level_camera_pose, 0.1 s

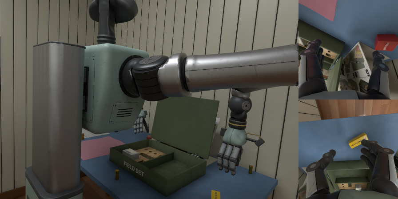R 336 302 697, 0 100 1, -72 1 -69, 66, tips 0 -43 145, 23 41 147, 0 41 147, -23 41 147. L -17 359 1296, 25 91 -33, 42 20 88, 126, tips 0 76 145, 23 -74 147, 0 -74 147, -23 -74 147. Base. Camera 1266, 1 11 99, 100 -7 0
R584576424500600501428501431066t500500500i500500500m500500500r500500500 L496590574525591467542520588126t500500500i500500500m500500500r500500500 B500500500

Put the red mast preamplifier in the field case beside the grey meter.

Rt500499500 L499588578516596475535518592126
